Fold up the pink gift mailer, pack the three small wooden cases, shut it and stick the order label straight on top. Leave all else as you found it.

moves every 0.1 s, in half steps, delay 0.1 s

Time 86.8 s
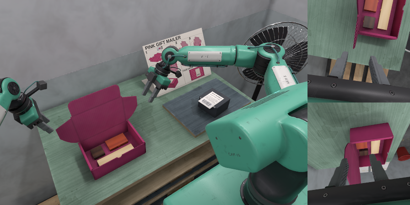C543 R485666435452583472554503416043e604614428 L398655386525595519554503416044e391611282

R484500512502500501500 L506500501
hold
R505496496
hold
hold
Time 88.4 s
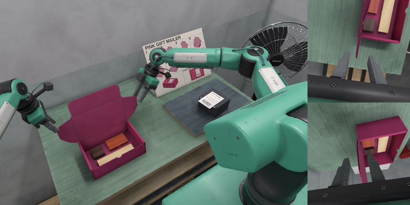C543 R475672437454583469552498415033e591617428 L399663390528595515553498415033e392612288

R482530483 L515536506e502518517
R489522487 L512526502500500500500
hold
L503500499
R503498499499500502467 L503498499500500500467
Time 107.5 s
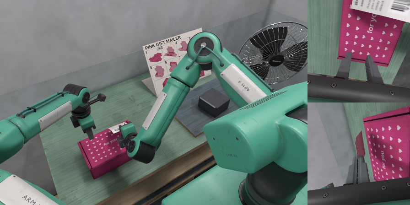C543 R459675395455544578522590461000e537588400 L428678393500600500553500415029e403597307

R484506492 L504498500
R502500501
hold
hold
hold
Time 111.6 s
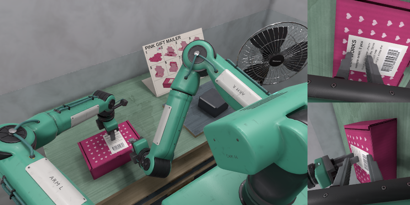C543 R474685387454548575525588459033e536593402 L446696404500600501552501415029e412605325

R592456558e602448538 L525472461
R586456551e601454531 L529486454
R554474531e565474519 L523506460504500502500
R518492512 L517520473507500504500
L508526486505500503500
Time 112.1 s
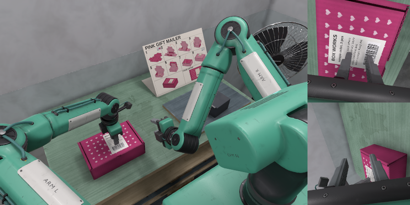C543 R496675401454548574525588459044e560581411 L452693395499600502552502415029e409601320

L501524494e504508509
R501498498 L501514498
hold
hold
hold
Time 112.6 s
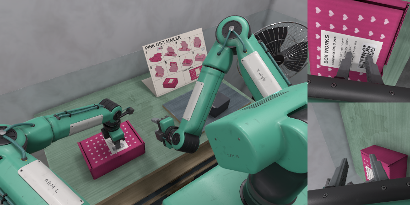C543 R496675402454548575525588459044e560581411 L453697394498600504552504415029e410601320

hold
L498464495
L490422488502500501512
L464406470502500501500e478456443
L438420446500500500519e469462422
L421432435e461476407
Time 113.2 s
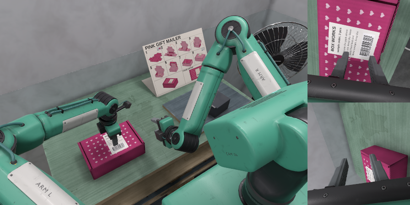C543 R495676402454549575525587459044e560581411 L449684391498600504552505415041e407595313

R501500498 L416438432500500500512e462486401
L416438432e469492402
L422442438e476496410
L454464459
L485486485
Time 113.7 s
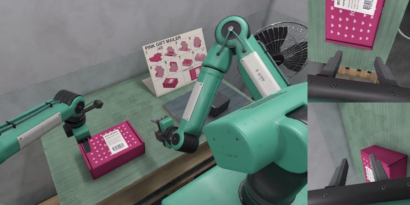C543 R495676402454548575525587459044e560581411 L427667374498600505552505415066e398591286

hold
hold
hold
hold
L502498496
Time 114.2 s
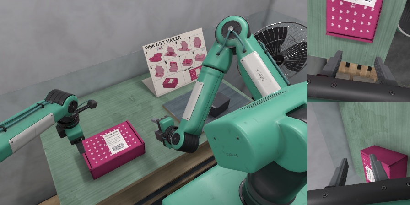C543 R495676402454549575525587459044e560581411 L425666372498600504552505415066e397590283

hold
hold
hold
hold
hold
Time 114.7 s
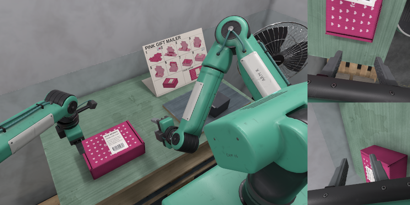C543 R495676402454548575525587459044e560581411 L425666372498600504552505415066e397591283

hold
hold
hold
hold
hold
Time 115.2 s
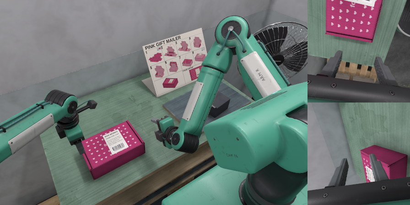C543 R495676402454548575525587459044e560581411 L425666372498600504552505415066e397591283

done
